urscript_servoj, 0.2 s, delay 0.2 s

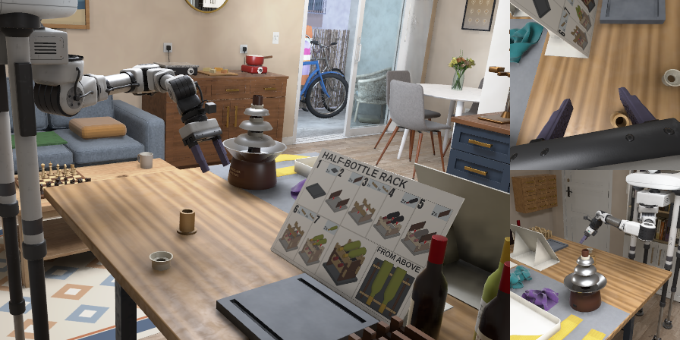R joints -30 93 84 135 104 64 -39, 549 -324 198, 18 -54 -82, -95 -33 0, 75. Torso joints 662. Base. Camera -160 -1459 598, 57 77 -29, 81 -58 7
servoj([-0.5319, 1.6168, 1.4618, 2.3612, 1.8214, 1.1221, -0.6725])
rq_move(81)
set_torso([0.662])
set_base([0.000, 0.000, 0.0000])

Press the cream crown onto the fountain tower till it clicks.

servoj([-0.3577, 1.5560, 1.5908, 2.4035, 1.9029, 1.0543, -0.5780])
set_base([0.000, 0.000, -0.0001])
